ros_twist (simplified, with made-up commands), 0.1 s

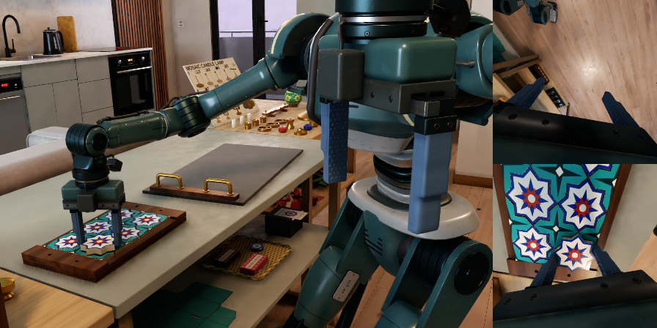R 544 -183 47, 0 -1 -100, -91 42 0, 66. L 358 472 339, 0 0 -100, 0 100 0, 110. Base. Camera 589 792 479, -34 -89 -29, -93 36 -3

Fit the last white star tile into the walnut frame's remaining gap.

right_twist: {linear: {x: 0.000, y: 0.000, z: -0.015}, angular: {x: 0.00, y: 0.00, z: 0.00}}
right_gripper: {position: 0.060}
left_twist: {linear: {x: 0.000, y: 0.000, z: 0.000}, angular: {x: 0.00, y: 0.00, z: 0.00}}
left_gripper: {position: 0.110}
cmd_vel: {linear: {x: 0.000, y: 0.000}, angular: {z: 0.00}}
